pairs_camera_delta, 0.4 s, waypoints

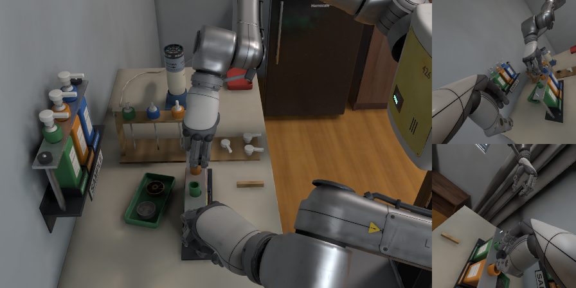R -32 27 937, -13 74 66, -15 64 -75, 17, tips 16 34 134, 26 67 135, 6 68 135, -11 47 60. L -12 160 690, -29 49 82, 66 72 -20, 29, tips 15 -28 134, 25 -73 135, 7 -73 135, -11 -43 72. Base. Camera 1638, -2 -75 -66

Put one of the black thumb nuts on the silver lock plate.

R: position x=-10 y=+75 z=-54 rotation rx=-0.3 ry=+0.1 rz=+0.4 grip=-14 thumb thumb_x=+0 thumb_y=+10 thumb_z=-3 index index_x=+0 index_y=-4 index_z=-1 middle middle_x=+0 middle_y=-7 middle_z=-3 ring ring_x=+0 ring_y=+0 ring_z=+0 | L: position x=+0 y=+0 z=+1 grip=-1 thumb thumb_x=+0 thumb_y=+0 thumb_z=+0 index index_x=+0 index_y=+0 index_z=+0 middle middle_x=+0 middle_y=+0 middle_z=+0 ring ring_x=+0 ring_y=+0 ring_z=+0 | base forward=+0 left=+0 turn_left=+0.0
